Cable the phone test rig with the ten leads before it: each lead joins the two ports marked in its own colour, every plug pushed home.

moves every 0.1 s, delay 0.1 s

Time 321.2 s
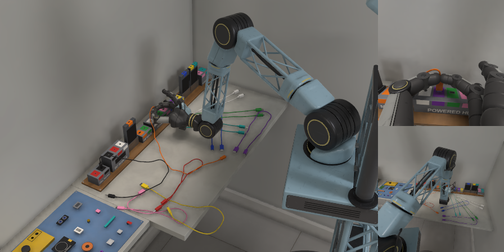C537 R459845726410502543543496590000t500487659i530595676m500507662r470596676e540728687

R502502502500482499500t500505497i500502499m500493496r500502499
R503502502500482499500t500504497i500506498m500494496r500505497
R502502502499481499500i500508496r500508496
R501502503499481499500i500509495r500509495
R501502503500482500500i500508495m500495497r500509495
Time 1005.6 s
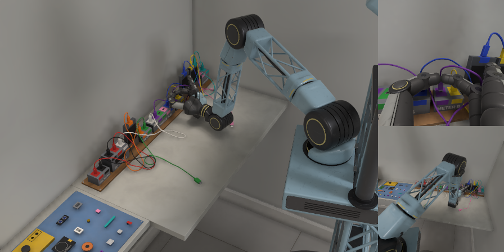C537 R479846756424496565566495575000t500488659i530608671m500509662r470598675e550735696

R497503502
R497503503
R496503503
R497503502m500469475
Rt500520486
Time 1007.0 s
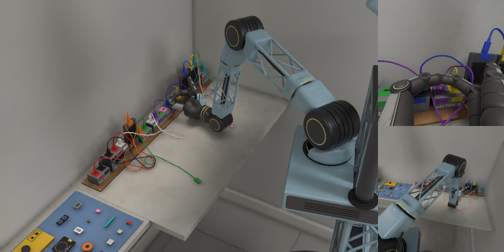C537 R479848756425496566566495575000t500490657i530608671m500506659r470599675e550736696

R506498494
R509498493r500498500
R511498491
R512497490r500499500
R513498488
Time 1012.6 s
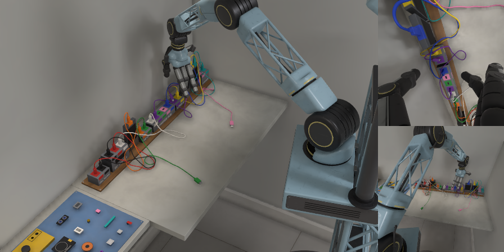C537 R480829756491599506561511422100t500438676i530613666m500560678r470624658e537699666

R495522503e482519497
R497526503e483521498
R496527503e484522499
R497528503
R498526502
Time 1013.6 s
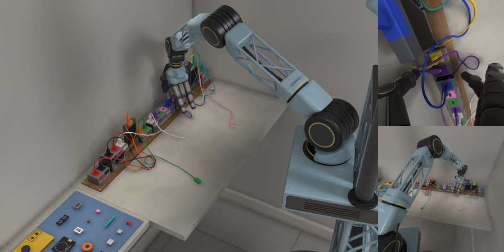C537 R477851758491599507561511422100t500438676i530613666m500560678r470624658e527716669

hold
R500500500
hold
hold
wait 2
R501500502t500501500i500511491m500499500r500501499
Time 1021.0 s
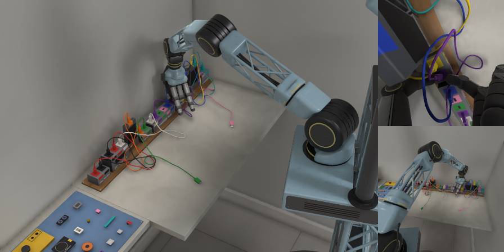C537 R478854759496600502550504414021t500477658i530623659m500521660r470618663e523724669

Rr500508493
Rr500503497
hold
hold
hold
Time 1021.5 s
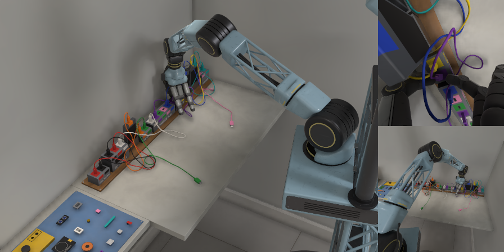C537 R478854759496600502550504414020t500477658i530623659m500521660r470624657e523724669

hold
R501500500
R502500500499500500500t500501500i500502498m500498500
R502499500m500497499
R502499500t500507497i500499501m500488494r500495504
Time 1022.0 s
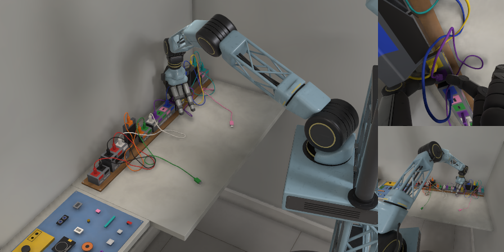C537 R479854759496600501550503414019t500478658i530623659m500520660r470625657e524724669

Rt500501500i500502498m500499500r500501500
Rt500505498i500500499m500492497r500497503
Rt500499501i500503497m500503503r500503498
Rm500501501r500501499
Rt500505498i500503497m500493497r500499500
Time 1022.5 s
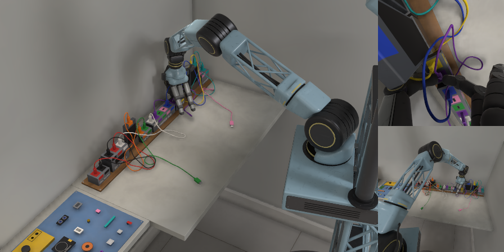C537 R479854759496600501550503414009t500481657i530620661m500513658r470624658e524723669

Rt500514493i500499500m500479488r500496504
Rt500501501i500505496m500501502r500503497
R500500500t500505498i500505495m500493497r500504496
Rt500512494i500503498m500482490r500499500
Rt500519488i500497503m500472479r500492506
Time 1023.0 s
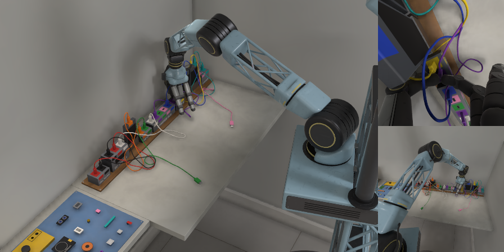C537 R479854759496600501551503414002t500485656i530619662m500510658r470622659e524723669

Rt500520487i500494505m500471479
Rt500521487i500492506r500492506
Rt500522485i500493505m500475484r500492505
Rt500521485r500492505
Rt500520486i500495503m500477486r500492505
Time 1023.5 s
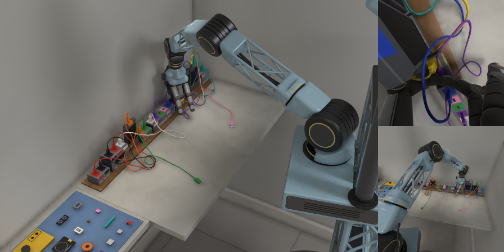C537 R479854759496600501550503414000t500487658i530611668m500504655r470610668e524723669

Rt500518488i500495503r500492505
Rt500520487i500495503m500473481r500492505
Ri500495503r500491504
Rt500520486m500473480r500493504
Rm500472480r500495502
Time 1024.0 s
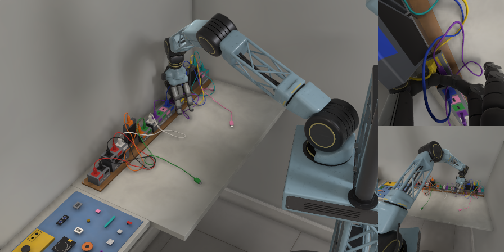C537 R479854759496600501550503414000t500489658i530604673m500505657r470598675e524723669

R500499500500499500500i500499500m500473481r500499501
R499498499501496499500t500513491i500507496m500482489r500509495
R499497498502492498500t500504497i500514491m500497499r500517491
R498496497503490498500t500495500i500514490m500509503r500521487
R498495498503489499500t500499500m500506503r500519487
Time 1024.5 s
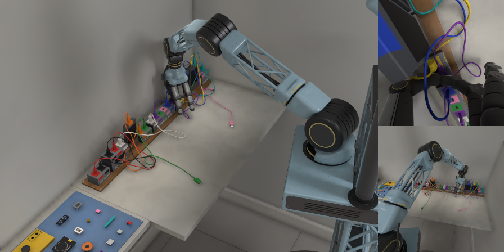C537 R479853759497600503557504418000t500488658i530612667m500506657r470607670e523722668

R499495498503488501500t500496500i500506495m500508503r500514489
R498495499503488502500t500498500m500503501
R498495499503490503500t500495500m500505500
R498495499503493503500t500498500m500501500
R499495500503496502500t500496500i500505496m500504500
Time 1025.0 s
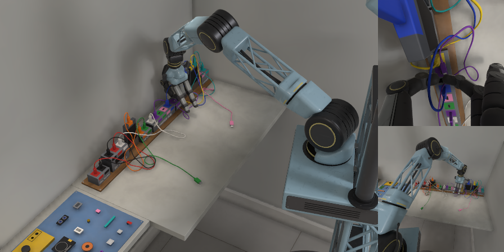C537 R478851758494600508572510431009t500483658i530615665m500515660r470624657e525716667

R500493500502497502500t500498500i500505496m500502500
R500493499501499502500t500495500i500505496m500505500
R500493500501500501500t500499500i500505496m500501500
R499491500t500496500i500505496m500504500
R499489500t500498500i500505495m500501500
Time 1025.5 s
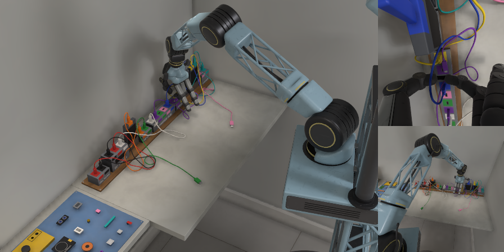C537 R477848758490599510574514434016t500479658i530620661m500518660r470625657e526712665

R501487500t500495500m500505500
R501485500t500493500m500507500
R500481500t500490501m500510500
R500477499t500490501m500510500
R501473499
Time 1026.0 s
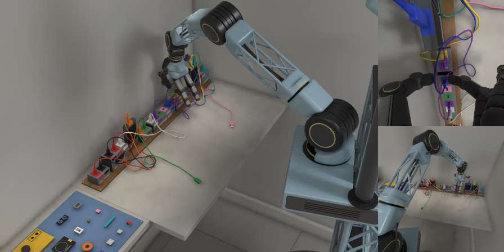C537 R477839758490599510574514434034t500471658i530625657m500528660r470625657e528707663

R502473499
R504474499t500498500m500501500
R508477497
R513481496
R516487495
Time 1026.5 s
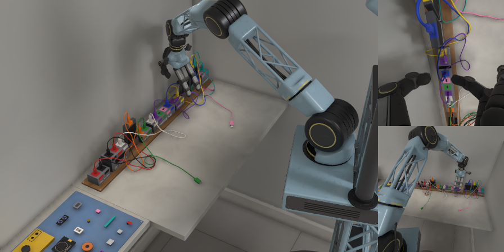C537 R480826757490599511574514434044t500465658i530625657m500533660r470625657e531699659

R511494497
hold
hold
hold
hold
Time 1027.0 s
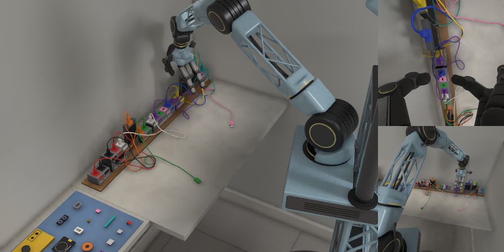C537 R483824756491599510574514434044t500465658i530625656m500533660r470625657e532696659

hold
hold
R510503496501498500500t500504500m500497500
R521506492503495499500t500507500m500494500
R530511493507486495500m500491500
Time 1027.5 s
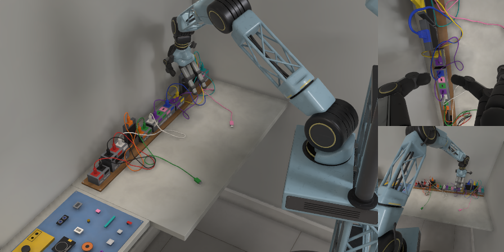C537 R486825756491599511575514436041t500467658i530625656m500531660r470625657e533695658

R532515497512476491500t500505500m500495500
R528518502514471489500m500495500
R524518505513469490500t500502500m500496500e506493500
R520518508512468491500t500503500m500497500e510496507
R518520510512468491500t500504500e513498512
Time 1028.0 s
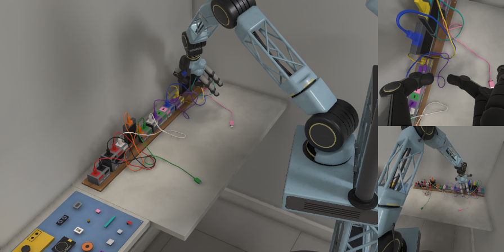C537 R501834757495595530598510485026t500473658i530625656m500522660r470625657e537689657

R515524511511469492500t500504498i500497503m500493497r500498502e515503519
R513526512509472494500t500500499i500500501m500499500r500500499e517506525
R509524512505482497500t500501500m500501501r500500499
R504519510502492499500r500501499
R501511504501498500500
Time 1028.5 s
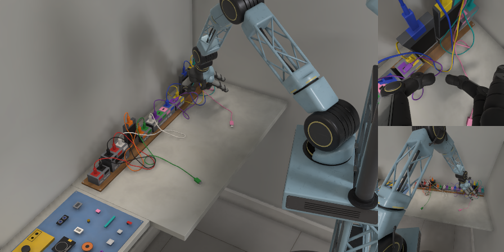C537 R507846763490592539597500526022t500476658i530623658m500521660r470624657e544693667

R500504501i500502498m500501500
hold
hold
hold
hold
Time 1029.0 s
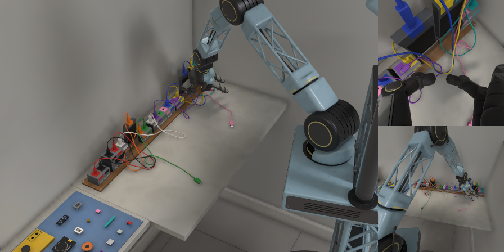C537 R507847763490591539597500526022t500476658i530623659m500521660r470625657e543694668

hold
R499506503
R499513506
R499517507
R499515507
R499512506
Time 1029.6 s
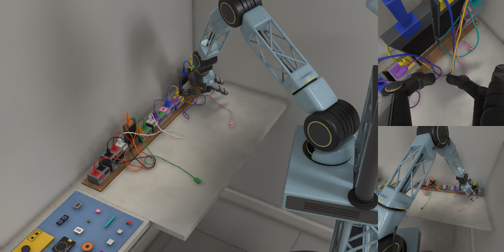C537 R506852765490591539597500526022t500476658i530623659m500521660r470625657e542699671

R499510505
R500507503
R500504501
hold
hold
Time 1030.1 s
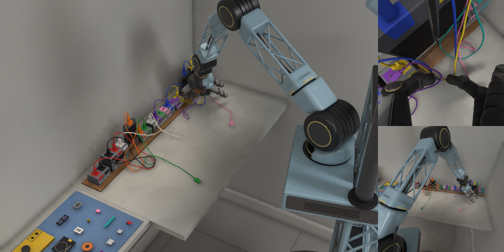C537 R506856767490591539597500526022t500476658i530623659m500521660r470625657e542702673

Rt500502500i500502498m500498500
Rt500505500m500495500
Rm500495500
Rt500504500m500495500
Rt500504500m500495500
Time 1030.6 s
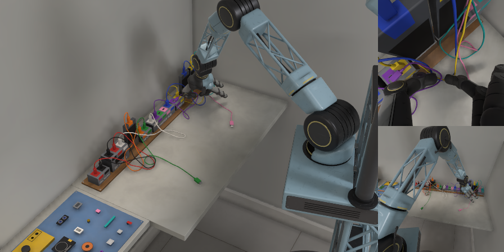C537 R506856767490591539597500526013t500481658i530622660m500517660r470625657e542702673

Rm500495500
Rt500504500m500495500
Rt500504500m500495500
Rt500504500m500495500
Rt500505499m500495500
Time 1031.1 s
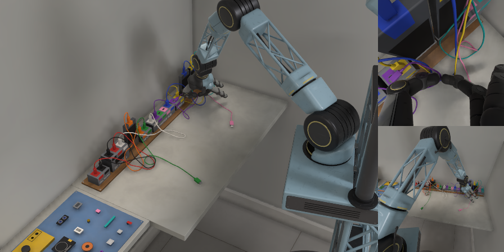C537 R506856767490591539597500526000t500486659i530622660m500509660r470625657e542702673

Rt500505499m500495500
R501498499t500505499m500494499
R503495497t500501499m500498499
R506490494499499500500t500504497i500502498m500493496r500498502
R508487491498497499500t500507495i500498502m500489493r500493506
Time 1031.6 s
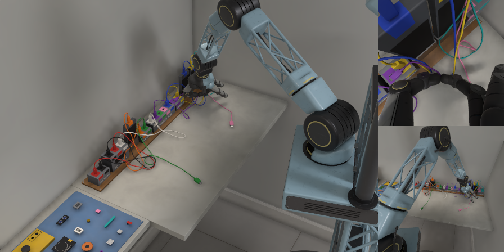C537 R507854766489592539597500526000t500487659i530622660m500508662r470624657e543699672

R509484488497495499500t500509494i500494505m500486491r500493506
R510483485496494498500i500492506r500492506
R512481483494491498500i500492506r500492506
R513482481493489498500i500494504r500492506
R515483481493487497500i500498501r500492505
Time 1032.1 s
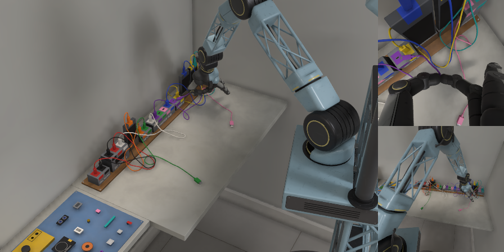C537 R513845758488595530592500539000t500488659i530608670m500507661r470613667e555689672

R514484480493486497500r500492505
R512485480493485496500i500503498r500492505
R512488481493486496500r500492505
R510492482494487496500i500504497r500493504
R508495484495488497500
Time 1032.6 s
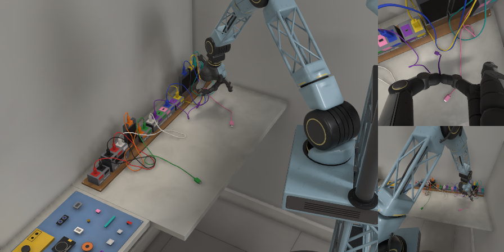C537 R519839747488598517580499560000t500487659i530605672m500507661r470601674e567681673

R505496489496490498500i500503498
R503498492497492498500r500498501
R502500496
R501500498
Rr500499500
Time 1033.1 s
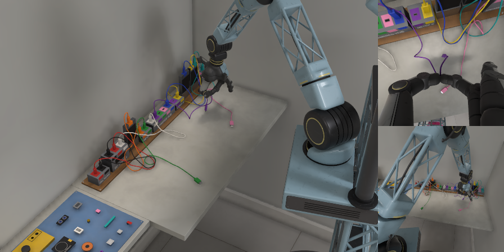C537 R521838744489599511572500569000t500487659i530604673m500507661r470598675e570680674

Rr500499500
Rr500498500
Rr500498501
hold
R500500500500499500500
hold
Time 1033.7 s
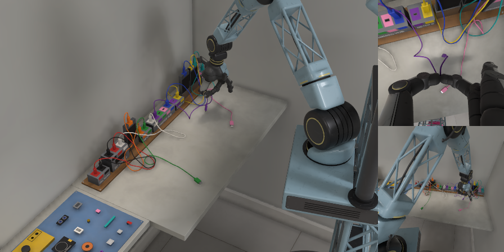C537 R521838744489599511572500569000t500487659i530605672m500507661r470595676e570680674

hold
R500496497499498499500t500508495m500488493e505498500
R500493493499494498500t500507496m500489494
R500491488498489498500t500506497m500491495
R500493483497485497500m500492495
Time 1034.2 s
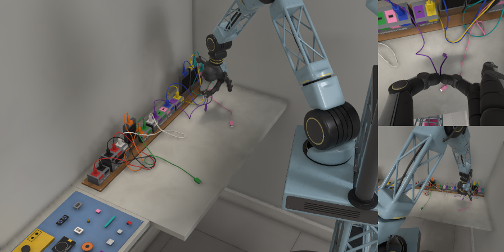C537 R521836741490599509565500576000t500487659i530605672m500507661r470595677e572678673

R499495477497481496500t500505497
R498497471497477496500i500504497m500493496r500501499
R496498467498474496500r500502499
R496500465499472497500i500505496r500504498
R493500466499471496500i500507495r500505498
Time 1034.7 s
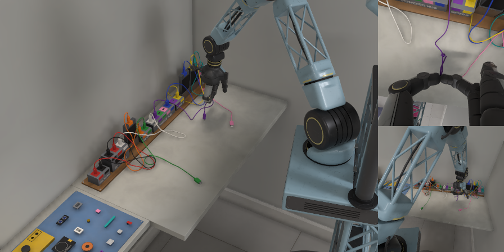C537 R520834726495600502528499596000t500487659i530604673m500507661r470597676e574675670

R493501467499471495500i500508495r500505498
R492502472499473496500t500504497r500504498e498499498
R492504477499477497500i500507495m500494496r500503498e499500500
R495504484499484498500e499501501
R496504489499489499500r500502499
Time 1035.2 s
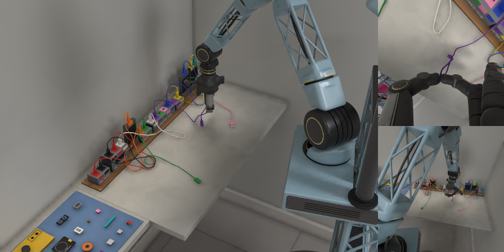C537 R516835712500600500484500599000t500487659i530609669m500508661r470603673e573674668

R498503495500494500500i500504497r500502499
hold
hold
hold
hold
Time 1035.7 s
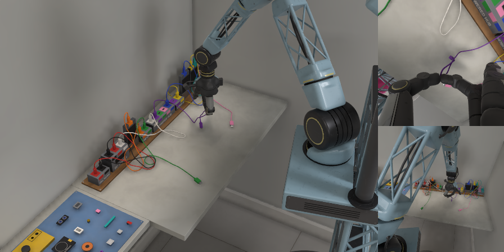C537 R516836711500600500479500598000t500487659i530610669m500508661r470604672e573674669

hold
hold
Rr500501499
hold
R500498498t500506496i500503498m500491495r500499501
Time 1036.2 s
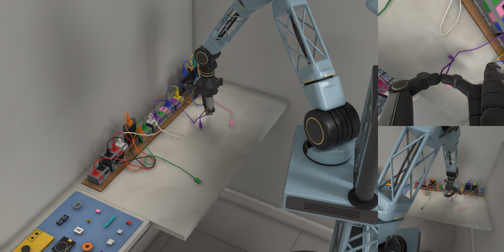C537 R516836711500600500479500598000t500487659i530610669m500508661r470605671e573674669

R499495496500498500500i500501499m500490494r500495503
R497494492500497500500t500507496i500499500r500493504
R495496489500496500500i500498501r500495502
R495500489500495500500i500495503r500496502
R496502492500495500500i500493504r500496502
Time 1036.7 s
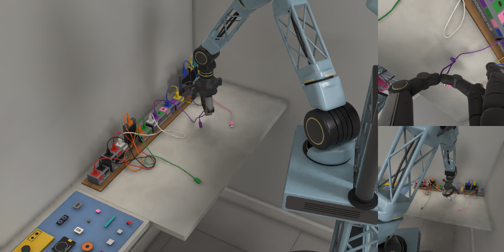C537 R514835707500600500474500596000t500487659i530608670m500508661r470598675e573672666

R499505496500495500500
R501508499501496500500i500495503
R504510503503496501500i500495502
R507511508504495502500r500499500
R510512513504494502500i500497501
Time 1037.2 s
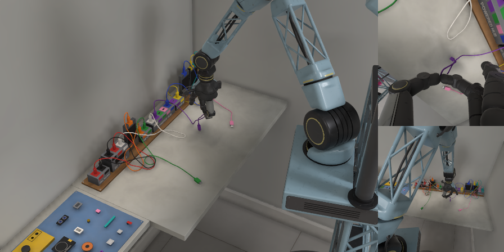C537 R515839707499600504465496594000t500487659i530598675m500508661r470595676e571674667

R512514518504494502500i500496502
R513516521505493502500
R513518523507493502500i500497501
R513519524507493503500
R514521524505493503500
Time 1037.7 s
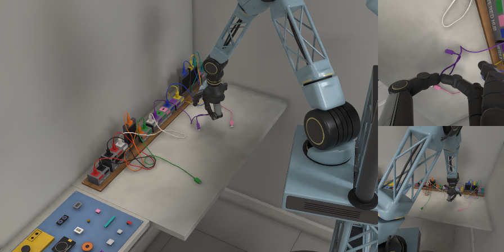C537 R521848718494599512454486588000t500487659i530594676m500508661r470594676e571678672

R515521525505494502500
R513522524505495502500
R509521521504496502500
R509520519503497502500
R508517517503497502500
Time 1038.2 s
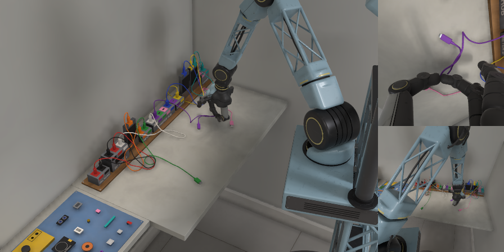C537 R528859731489598518447479582000t500487659i530594676m500508661r470594676e571686680

R505514511
R502509506502499501500
R501504503501499501500
hold
hold
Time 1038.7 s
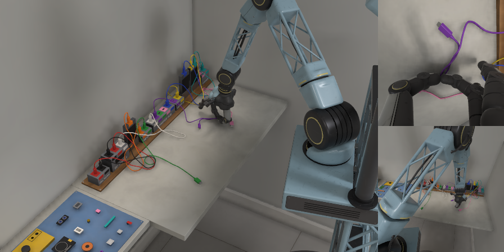C537 R529863734486597520446476580000t500487659i530594676m500508661r470594676e571690683

hold
hold
hold
hold
hold
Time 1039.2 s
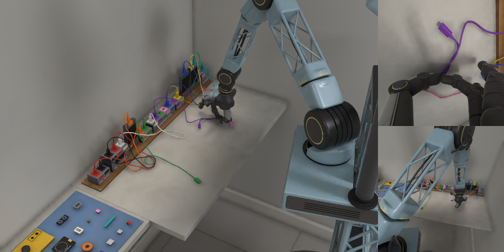C537 R529863734486597520446476580000t500487659i530594676m500508661r470594676e571690683

R500503500t500511493i500505498m500482489r500505498
R500505500t500514491i500507497m500478485r500507497
R500505500t500509493i500512494m500485489r500512494
R500501500t500499497i500518489m500501496r500516490
R500495500t500491499i500519487m500511499r500516489
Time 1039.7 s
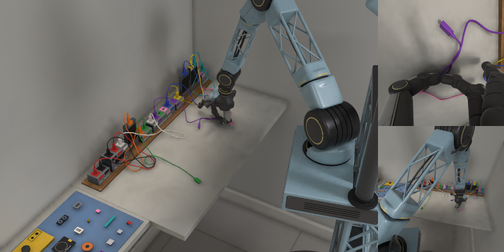C537 R529865734487597520446476580000t500487658i530607670m500508660r470607670e570691684

R500489499500501500500t500490500i500517488m500513500r500516489
R499482497499504499500i500511491m500512502r500512491
R496477494497509498500t500496501m500505501r500508494e509485492
R492472490495517497500t500499500e505483487
R489470488493524497500e497483482
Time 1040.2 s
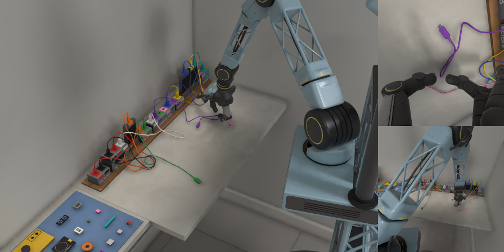C537 R528855732491598518457480588019t500478658i530624657m500520660r470625657e572684679

R487472486493526498500e494485483
R488477487493523498500e495489487
R493487492495514499500
hold
hold
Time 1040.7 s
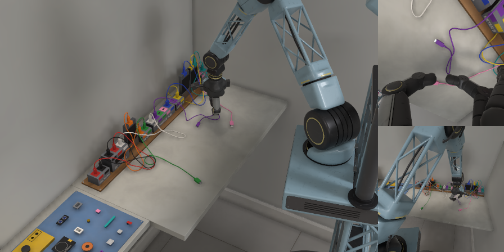C537 R523845727498599510486489598019t500478658i530624657m500520660r470624658e570679673

hold
hold
hold
hold
R498500500499507500500t500501500m500499500
R495500500498515499500t500504498i500498502m500493497r500499500
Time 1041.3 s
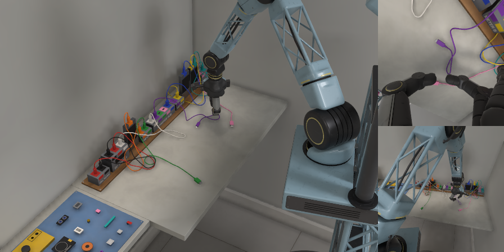C537 R523846727499600510489490599019t500478658i530624657m500520660r470624658e570680674

R492502500497525499500t500502500i500501500m500499500r500501499
R490503500496532499500t500503499i500499501m500496498r500501499
R490504501495536499500t500507497i500494505m500489495r500499500
R490504501496537499500t500499500i500499500m500499500r500503497e482511500
R490505500496538498500t500498501i500502498m500504502r500505496
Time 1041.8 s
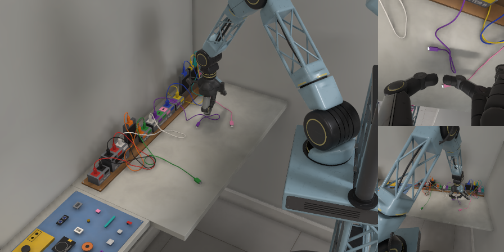C537 R519847727504600502545497589004t500483656i530621660m500511656r470618663e561684672

R490505500496538498500t500497502m500507504r500505496
R490506500496537497500r500505496
R490506501496537497500
R490506501496537496500
R491506501495537496500r500502498e485516503
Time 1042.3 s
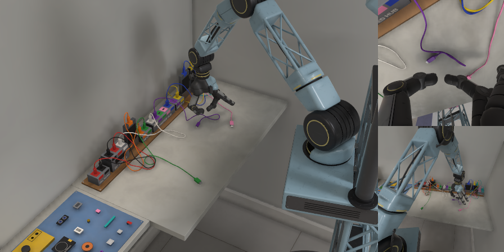C537 R514850727507599490591497540014t500481658i530624657m500517660r470623658e550691672

R490507500495537496500e487517504
R490507501496537495500e487517503
R490508500496535494500
R490508500496532495500
R493509500497523496500
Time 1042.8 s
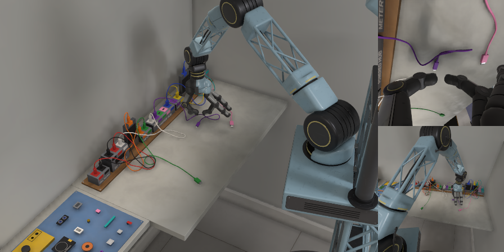C537 R508854727506597478597489477014t500480658i530624657m500517660r470623659e543701673

R495507500498513498500
R497505500499506499500
hold
hold
hold
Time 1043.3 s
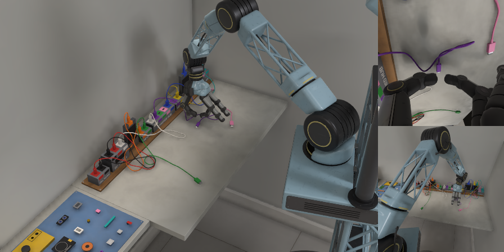C537 R507856727506597476593486465014t500480658i530624657m500517660r470623659e541704674

hold
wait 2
R502504502500500501500
R503508506501500502500
R503511508501500503500
R503510507501500503500
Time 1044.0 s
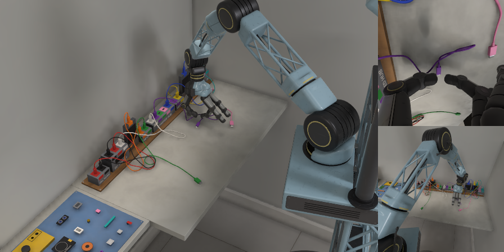C537 R508859729503597477593488465014t500480658i530624657m500517660r470623659e542705676

R503511506501500502500
R503511506501500502500
R501510504
R500508501
R500507500
